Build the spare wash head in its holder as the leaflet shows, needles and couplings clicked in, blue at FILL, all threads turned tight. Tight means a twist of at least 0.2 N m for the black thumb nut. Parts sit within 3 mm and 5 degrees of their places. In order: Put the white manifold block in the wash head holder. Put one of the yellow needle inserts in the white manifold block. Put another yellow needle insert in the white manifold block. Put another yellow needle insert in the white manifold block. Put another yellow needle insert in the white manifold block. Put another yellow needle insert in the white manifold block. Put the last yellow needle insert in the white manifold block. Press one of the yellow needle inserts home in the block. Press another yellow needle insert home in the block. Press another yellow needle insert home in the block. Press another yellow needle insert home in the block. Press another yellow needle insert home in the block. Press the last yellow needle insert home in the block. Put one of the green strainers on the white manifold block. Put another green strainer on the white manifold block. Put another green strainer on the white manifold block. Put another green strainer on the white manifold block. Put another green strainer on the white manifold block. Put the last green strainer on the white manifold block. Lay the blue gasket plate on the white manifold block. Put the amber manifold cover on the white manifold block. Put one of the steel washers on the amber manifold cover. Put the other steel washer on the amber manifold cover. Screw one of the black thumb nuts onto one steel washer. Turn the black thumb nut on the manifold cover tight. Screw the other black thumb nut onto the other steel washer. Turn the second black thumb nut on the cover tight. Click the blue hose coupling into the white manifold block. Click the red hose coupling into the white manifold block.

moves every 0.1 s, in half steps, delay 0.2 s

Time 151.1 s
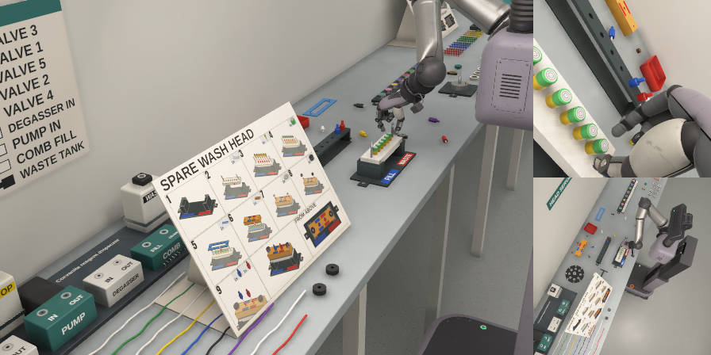C527 R572656617506598517415496553012t512522604i513557605m506537561r492534555e605567654

hold
Rt501499500i500502500
Rt500492502i499510502
Rt500481501i499521501
Rt500473500i500527499
Rt500475498i501522497
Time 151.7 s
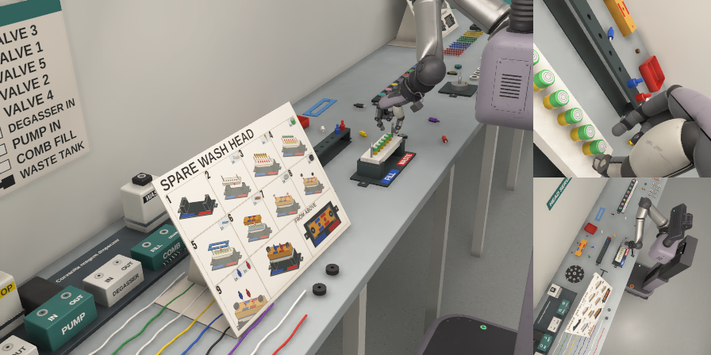C527 R572656617506598517415496553019t512518606i512563607m506537562r492534555e605567654

hold
hold
Rt500497499
hold
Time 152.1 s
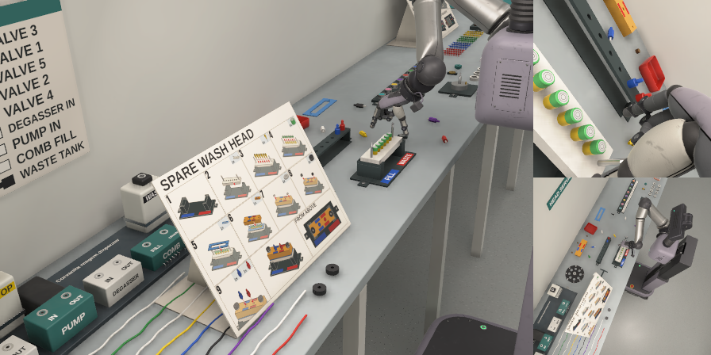C527 R572656617506598517415496553058t512492604i513588604m506537562r492534555e605567654

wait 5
R495478510498500501500t501507500i500494501
R489458528t500510498i500488496
R479446560496498501500t500509497i500488493
R469444592494498502500t500507494i500495494
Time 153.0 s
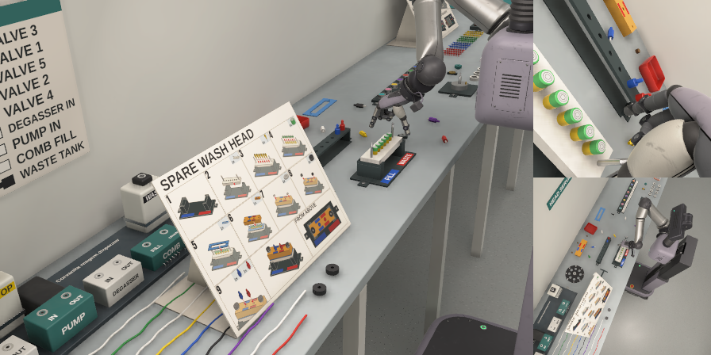C527 R572655617506598516415496553055t513493603i513585605m506537562r492534555e608566657

R458452618t500505495i500499496e601504591
R453462632494500502500t500505499i500497500
R451474638494500502500t500501498i500499499
R450482640494500502500
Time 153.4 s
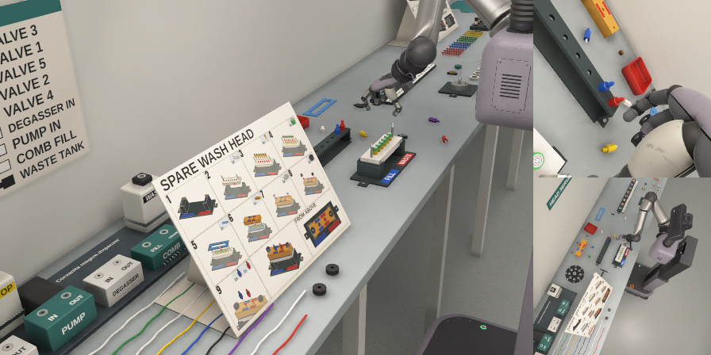C527 R566646632505599514415497552040t513503598i513575598m506537562r492534555e623565670

R450488640494498502500
R450492640
R450498640496498501500
R450504640494498502500
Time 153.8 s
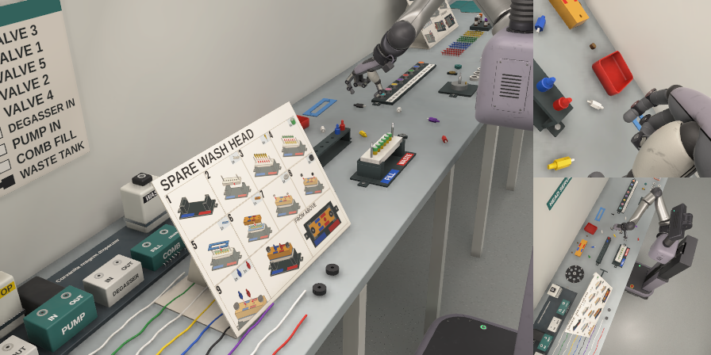C527 R558643655504599510415498552039t513504596i513574598m506537562r492534555e635570679

R450510640
R449514638495500504500
R451520638495500504500e488544518
R451526638495500504500e476550516
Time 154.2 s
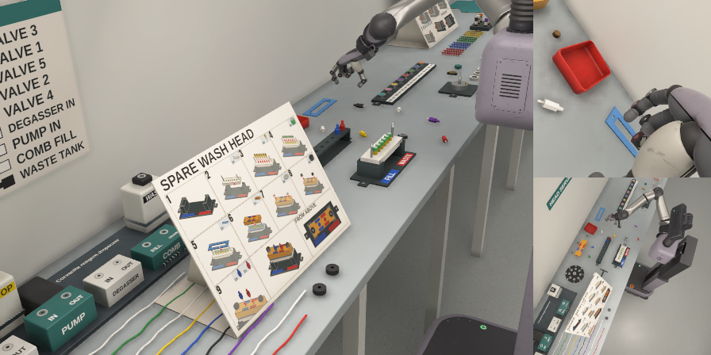C527 R550644678503600506414500551039t513504596i513575598m506537562r492534555e638576683

R450534636
R453544632497498503500
R455558621497498503500
R460570606495498504500
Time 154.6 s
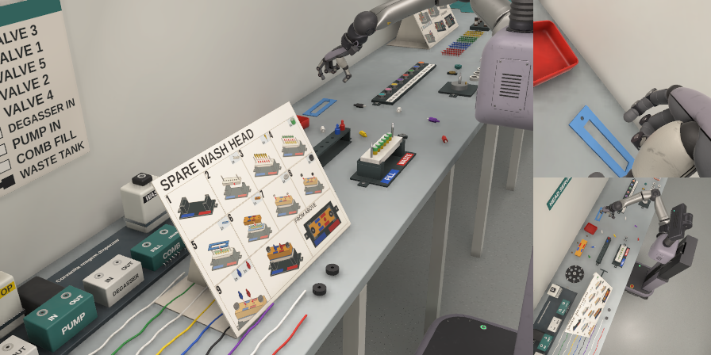C527 R543648698502600503414500551039t513504596i513575598m506537562r492534555e635582684

R472574576
R482568546
R493546520
hold
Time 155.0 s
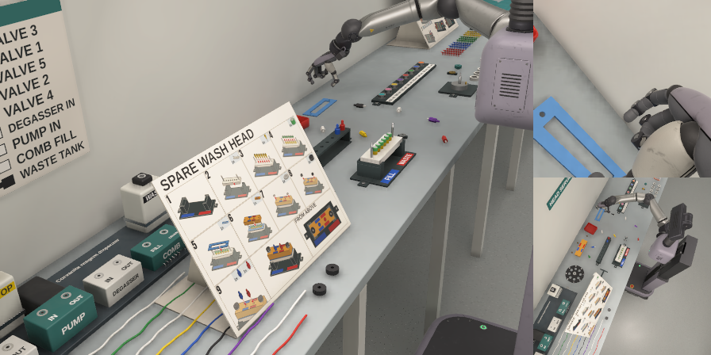C527 R537659716501600500413500550039t513504596i513575598m506537562r492534555e626593685

hold
R499500498
hold
hold
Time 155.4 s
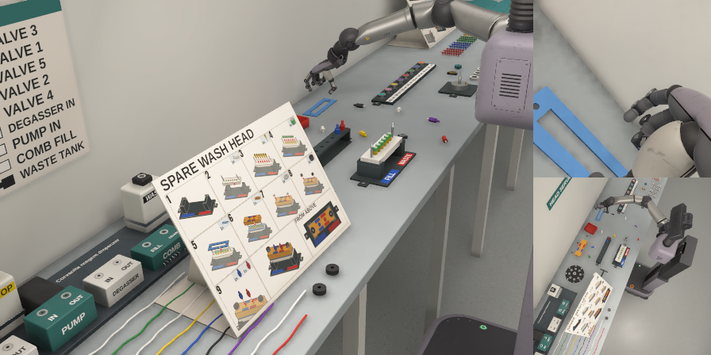C527 R536665719500600500413500550039t513504596i513575598m506537562r492534555e623598684

hold
hold
hold
R502496495
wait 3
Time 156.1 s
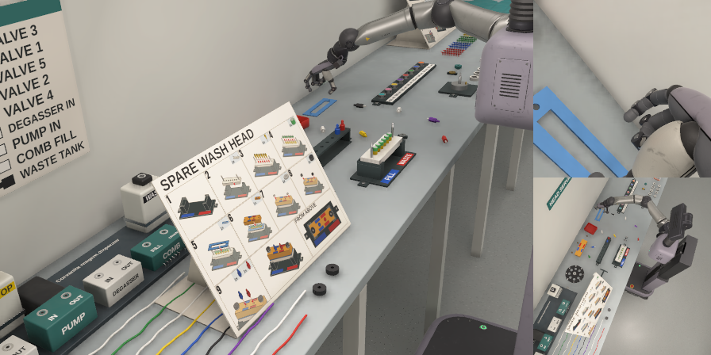C527 R536665719500600500413500550039t513504596i513575598m506537562r492534555e624598684

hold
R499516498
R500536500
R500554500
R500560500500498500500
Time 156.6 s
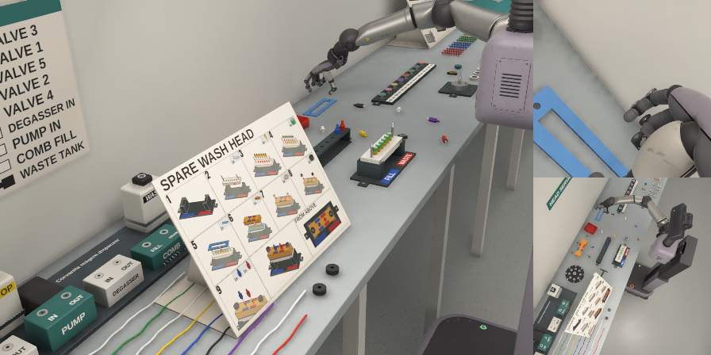C527 R536666719500600500413500550039t513504596i513575598m506537562r492534555e623598684

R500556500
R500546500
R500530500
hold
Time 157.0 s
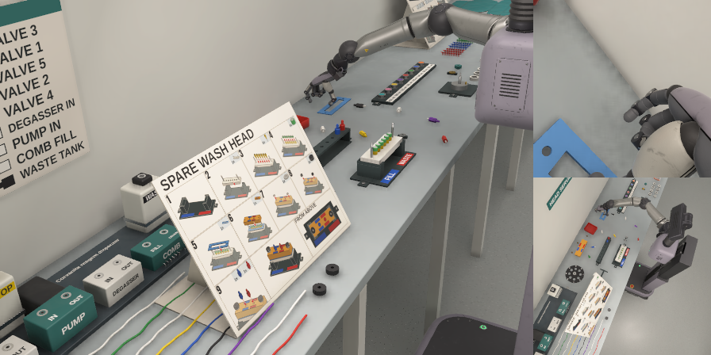C527 R536676719500600500413500549039t513504596i513575598m506537562r492534555e621604683

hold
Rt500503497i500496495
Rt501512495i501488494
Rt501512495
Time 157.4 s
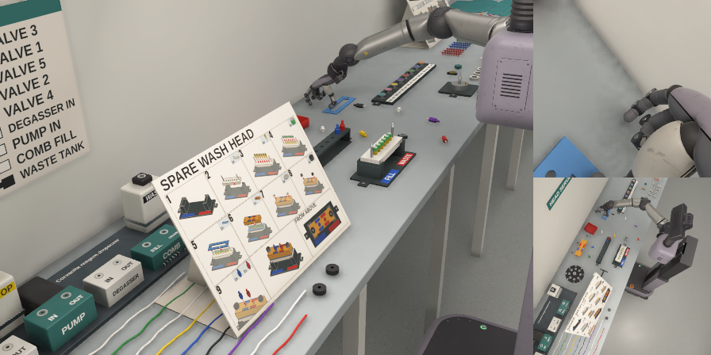C527 R536677719500600500413500549038t513504595i513573597m506537562r492534555e620605683

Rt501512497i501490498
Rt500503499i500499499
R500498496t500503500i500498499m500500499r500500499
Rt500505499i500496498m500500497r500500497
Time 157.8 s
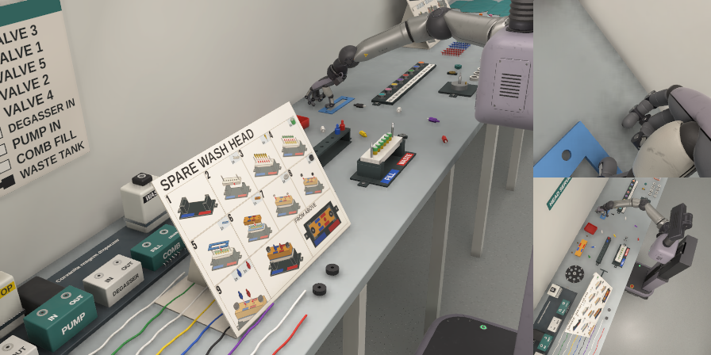C527 R536678719500600500413500549020t513517590i514561592m506537562r492534555e620606683

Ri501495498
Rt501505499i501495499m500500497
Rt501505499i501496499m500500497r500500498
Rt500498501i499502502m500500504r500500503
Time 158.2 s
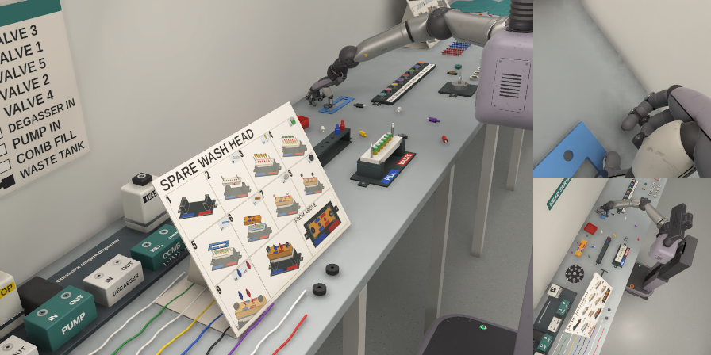C527 R536678719500600500413500549013t513522589i515557590m506537559r492534552e620606683

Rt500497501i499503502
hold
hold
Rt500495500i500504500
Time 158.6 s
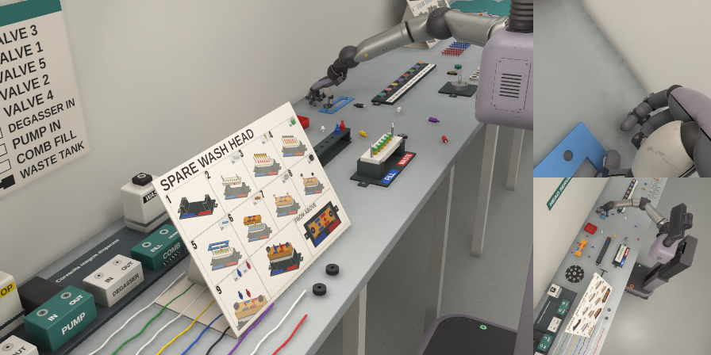C527 R536678719500600500413500549014t514521590i514558591m506537562r492534555e620606683

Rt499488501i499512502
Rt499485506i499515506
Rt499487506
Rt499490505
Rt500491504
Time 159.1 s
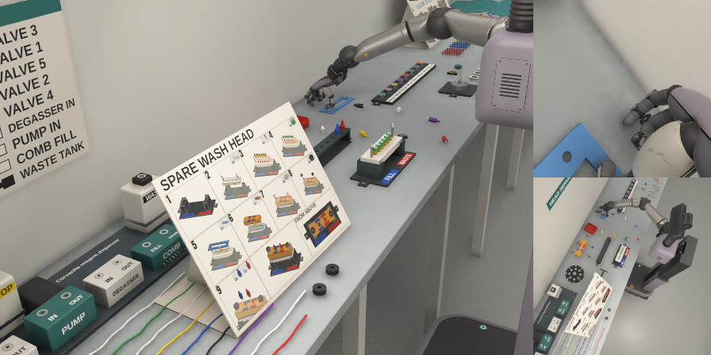C527 R535678719500600500413500549032t513510593i513572596m506537563r492534555e620605683

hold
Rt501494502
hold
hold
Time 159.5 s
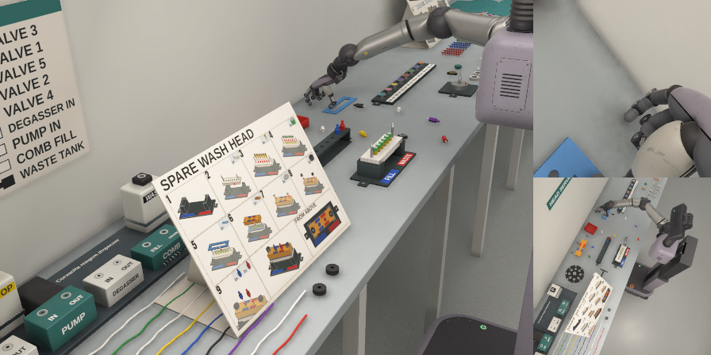C527 R535677719500600500413500549041t512502597i513575597m506537563r492534555e620605683

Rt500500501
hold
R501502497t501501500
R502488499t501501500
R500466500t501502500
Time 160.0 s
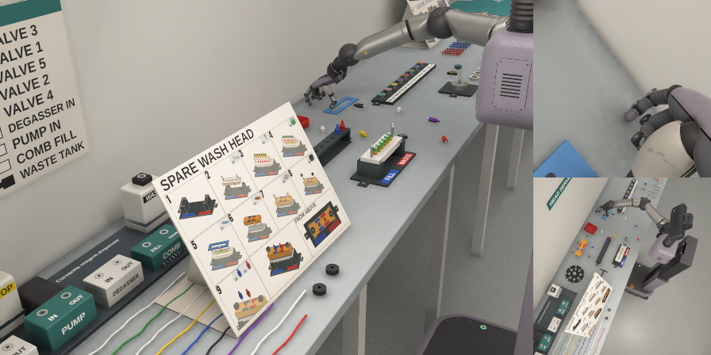C527 R536677719500600500413500549042t512501597i513575597m506537563r492534555e620605683

R499438498
R500426496t500502499
R502436495
R500458496
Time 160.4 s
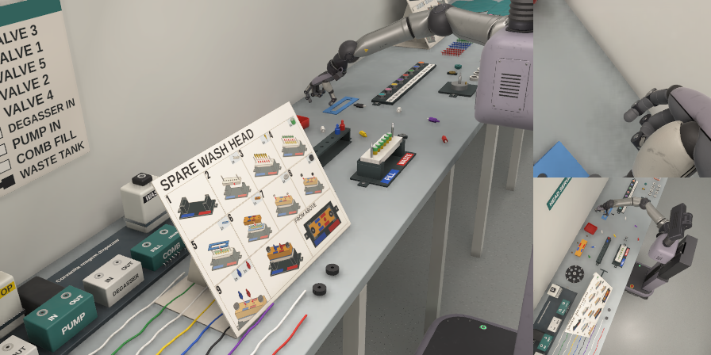C527 R535671719500600500413500549040t513503597i513575597m506537563r492534555e622601684

hold
R499488498
R501494497
hold
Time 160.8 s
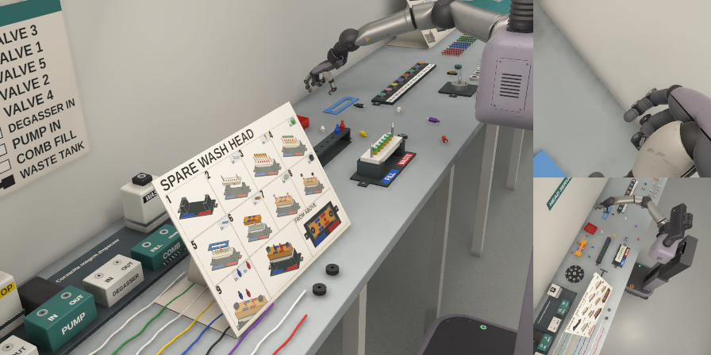C527 R535665719500600500413500549039t513504596i513575597m506537563r492534555e623598684

hold
R517490500500504500500
R537482502500506500500
R567482506500508500500
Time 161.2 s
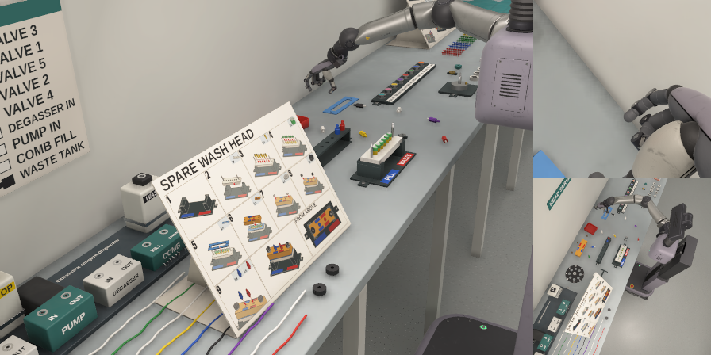C527 R536664719500600500413500550039t513504596i513575597m506537563r492534555e624598684

R587490509500510500500
R584502506500510500500
R566512504500508500500
R540512499
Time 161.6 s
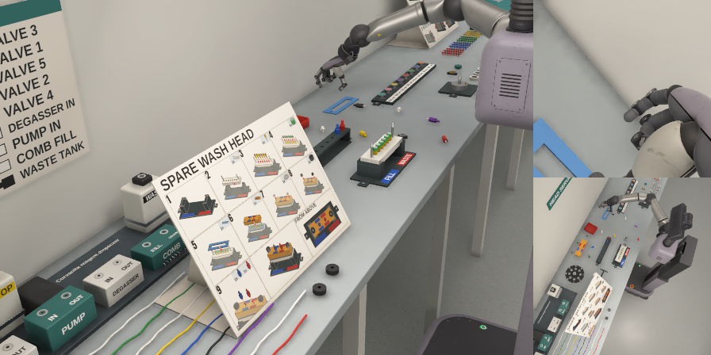C527 R548663721500600501416500554039t513504596i513575597m506537563r492534555e635593688

R519508499
hold
hold
hold
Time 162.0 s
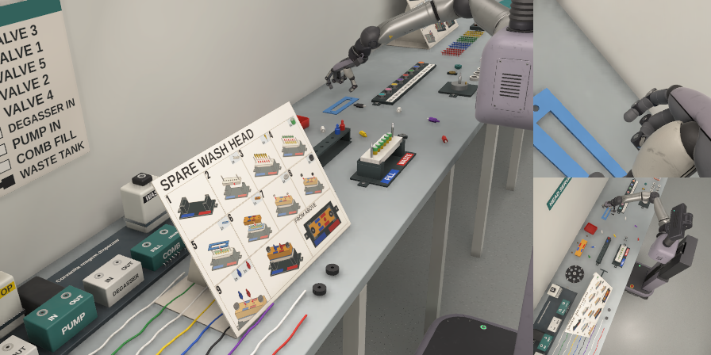C527 R553664721500600500417500556039t513504596i513575597m506537563r492534555e640593689

hold
R502518499500502500500
R502538499
R502556499
R500560500
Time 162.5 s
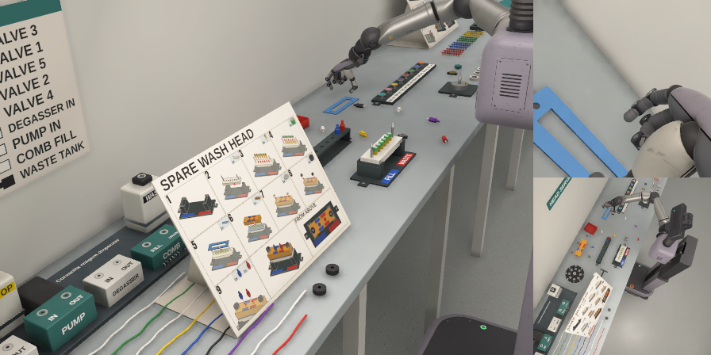C527 R553667721500600500417500556039t513504596i513575597m506537563r492534555e639594689

R500556500
R499546498
R501530497
hold
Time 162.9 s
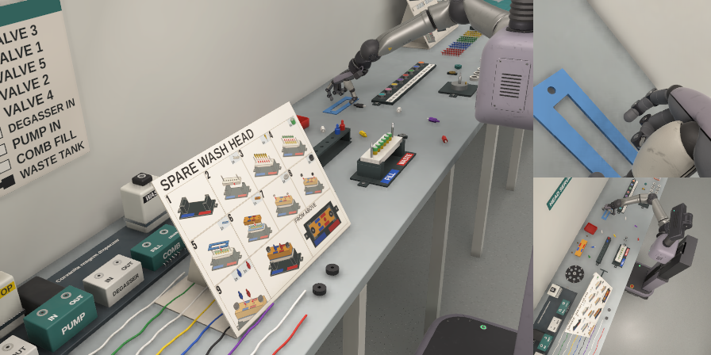C527 R553675721500600500417500556039t513504596i513575597m506537563r492534555e637597689

hold
Rt500503497i500496495
Rt501512494i501488494
Rt501512495i501488495
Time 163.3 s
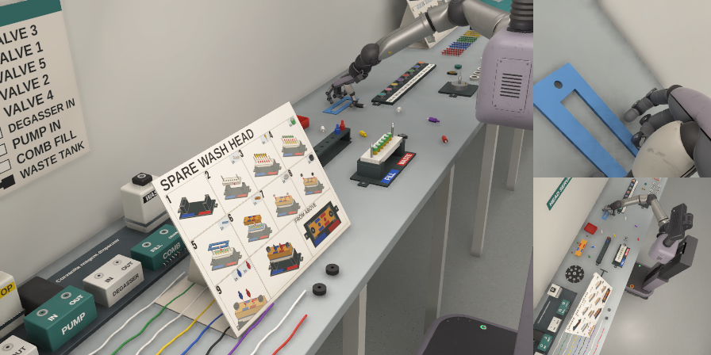C527 R553678721500600500418500557038t513505595i513574596m506537563r492534555e636598689

Rt501511497i501490498
Rt500501500i500501500m500500499
Rt499502500i500498500m500500498r500500499
Rt499504500i500496499m500500497r500500497
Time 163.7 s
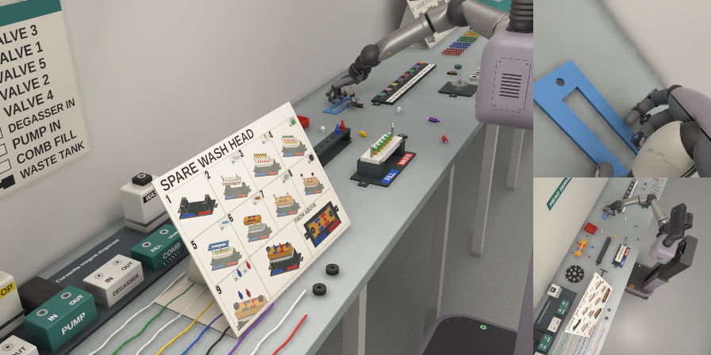C527 R553678721500600500417500556028t513511592i513567592m506537562r492534555e635599689

hold
Rt500508497i501492497m500500497
Rr500500498
Rt501508498m500500497r500500498
Rr500500498
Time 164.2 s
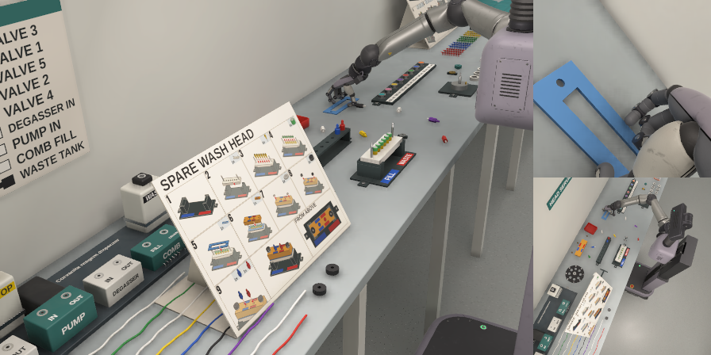C527 R553678721500600500417500556028t513511591i513567592m506537559r492534552e635599689

Rm500500497r500500498
R499492498
R499484498m500500498r500500498
R500472496t499507498m500500498r500501498
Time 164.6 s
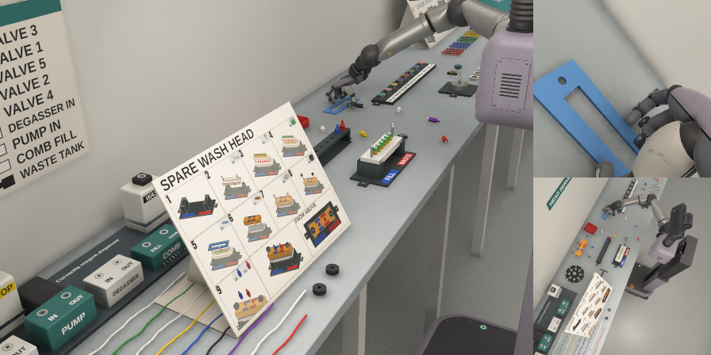C527 R553678721500600500417500556028t514512591i513568592m506537556r492534550e636599689

R502460493
R503448475
R507438448500498500500
R510434416m500501499r500501499
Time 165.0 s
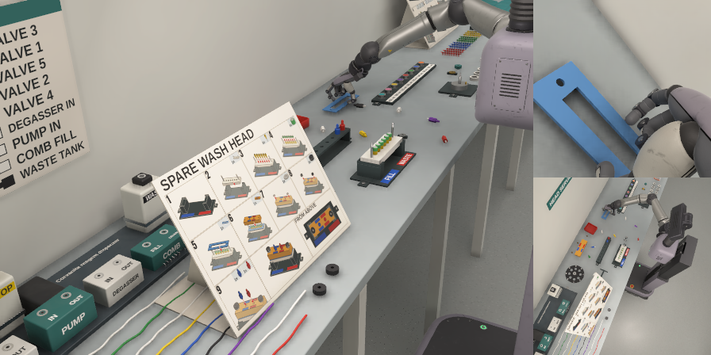C527 R553674721500600500417500556028t513512591i513568592m506537554r492535548e637596689

R512436390
R515442374
R517450364500498500500
R518458362
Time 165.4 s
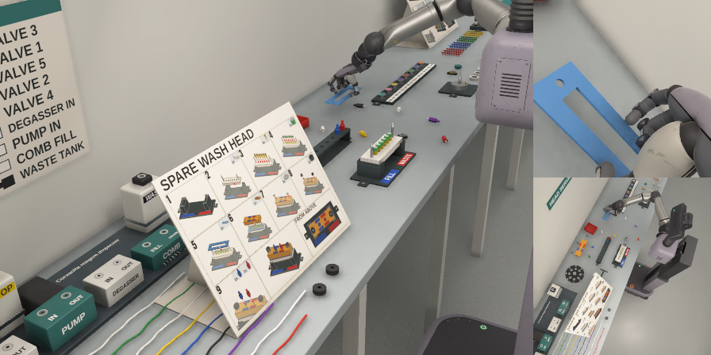C527 R554664708500600500417500556029t513512591i513568592m506538553r492536547e643589689

R518462360e506478493
R517466358
R516470356500498500500
R516472356
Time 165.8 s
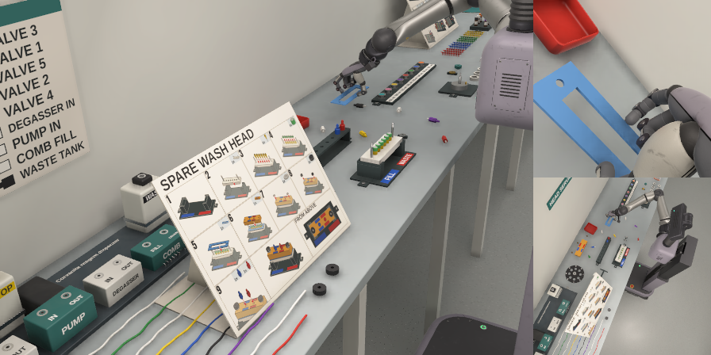C527 R557658686500600500417500555029t513512591i513568592m506538553r492536547e645584688

R516474356
R519478357499498498500
R519480357e437472471
R519482357
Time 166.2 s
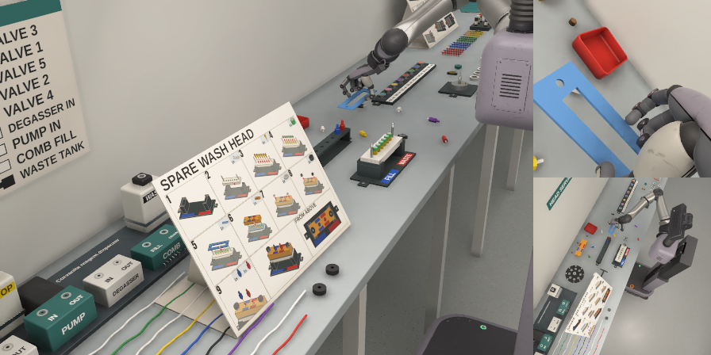C527 R559653662499600501416499555029t513512591i513568592m506538553r492536547e638579684

R518486355500498500500
R517488353
R517490353500498500500
R519494357
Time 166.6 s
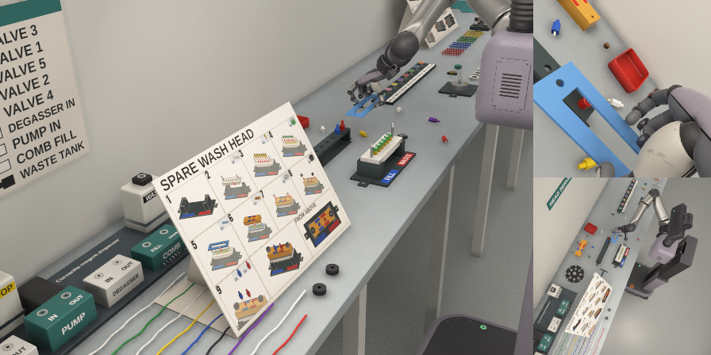C527 R562650639500600501416500554029t513512591i513568592m506538553r492536547e625574677

R518498360499498498500
R515504376e416498419
R512512401498498501500
R508516434498498501500
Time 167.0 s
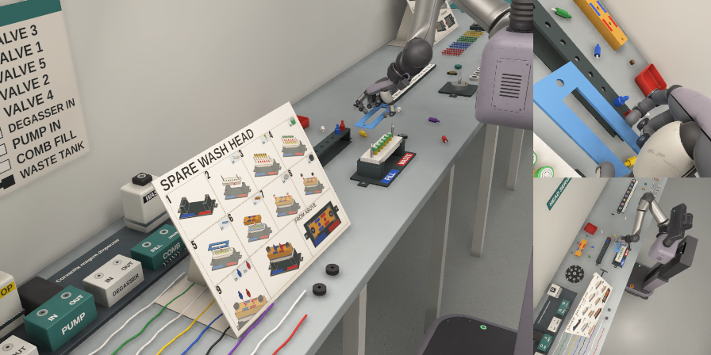C527 R565650616500600501415500553029t513512591i513568592m506538553r492536547e610570663

R506512465
hold
hold
hold
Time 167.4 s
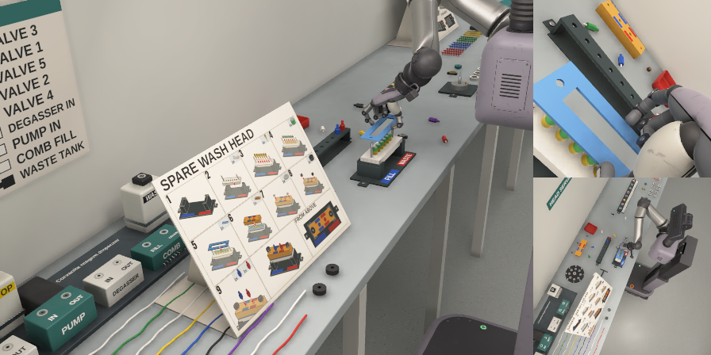C527 R566652606500600500415500553029t513512591i513568592m506538553r492536547e604572658

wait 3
R500500500
hold
R500500500
hold
hold
R500504500498498501500
R501508502494498502500
R501510502
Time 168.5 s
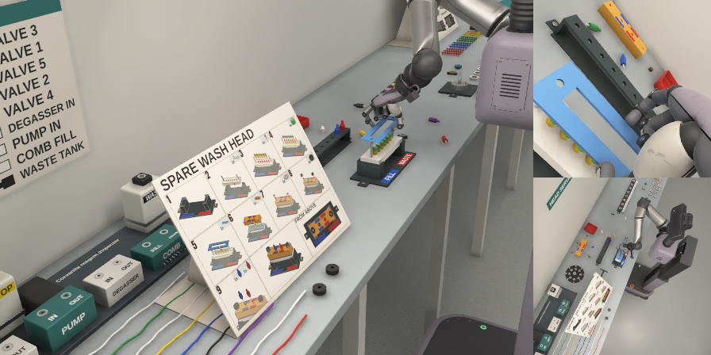C527 R566652606500600500415500553029t513512591i513568592m506538553r492536547e604572658

R501510502
R500508500
R499508498
R501508497
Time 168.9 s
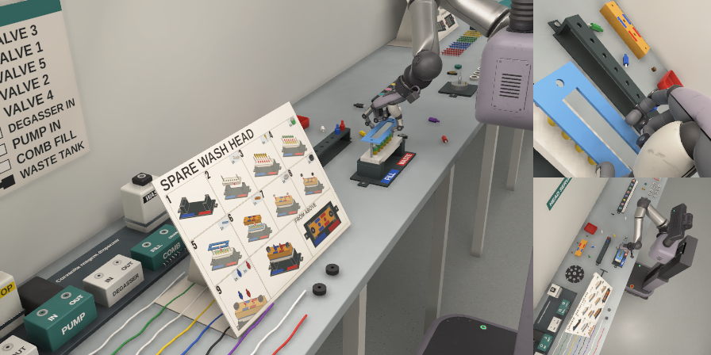C527 R566654606499600497414501552029t513512591i513568592m506538553r492536547e604573659

R501508497
hold
hold
hold
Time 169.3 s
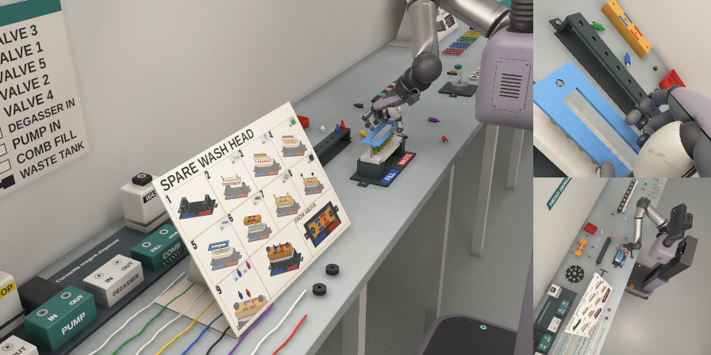C527 R566655606499600497414500552029t513512591i513568592m506538553r492536547e604574659

R500500500
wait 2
R501510497
R501520497
R499528498
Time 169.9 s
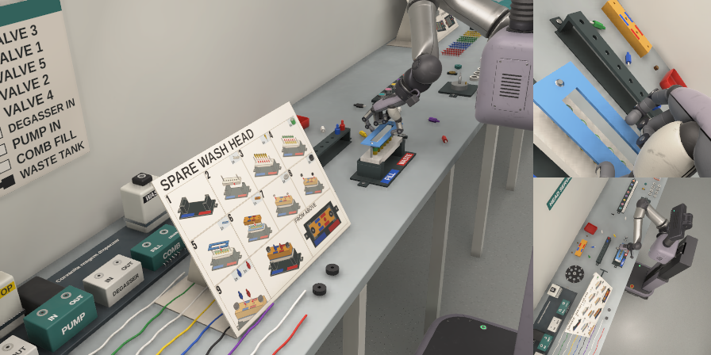C527 R566656606499600497414500552029t513512591i513568592m506538553r492536547e603574659

R500532500
R500532500
R502530499
R499524498
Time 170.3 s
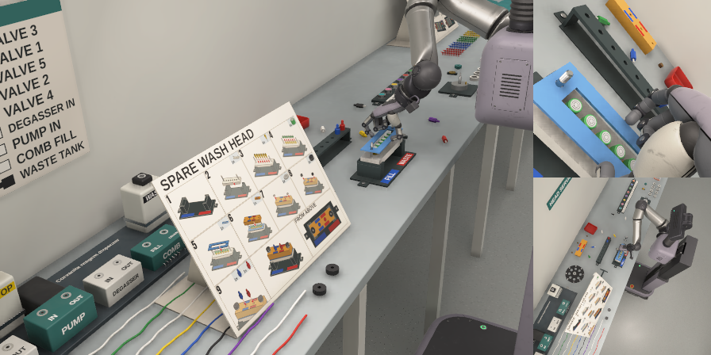C527 R566661606499600497414501552029t513512591i513568592m506538553r492536547e601577658

R499518498t499506499i501493499
Rt500502500i501498500
Rt500499500i500501500
Rt499498500i499503500
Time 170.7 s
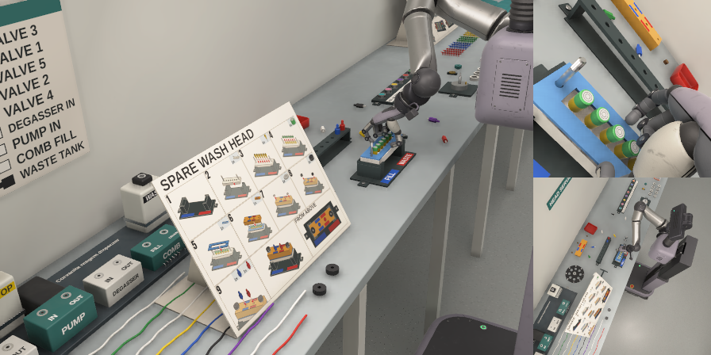C527 R566664606499600497414501552029t513512591i513568592m506538553r492536547e600579657

Rt500496501i499504502
Rt500492506i500507507m500499503r500499502
Rt500494505m500500505r500498505
Rm500500505r500498505
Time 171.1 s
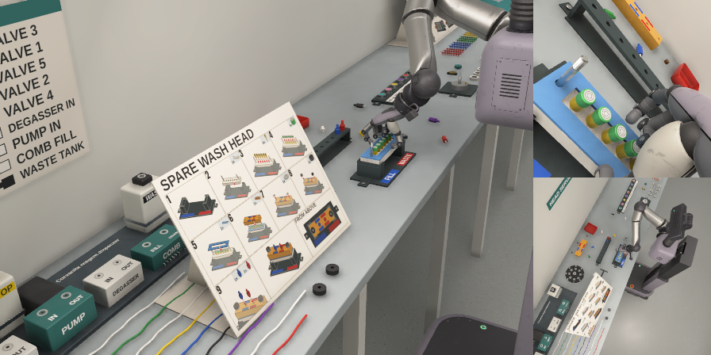C527 R566664606499600497414500552035t513507593i512572595m506538553r492536547e599579657

Rt500498502m500500505r500499505
Rt500499501m500499504r500500504
Rm500499504
Rm499500502r500500502
